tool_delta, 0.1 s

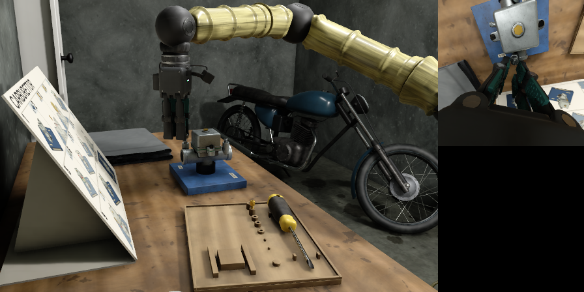R -97 224 878, -1 100 0, -17 -1 -98, 16. Camera 1164, 0 28 96, 100 -1 0

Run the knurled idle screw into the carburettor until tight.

R501507500500500465503
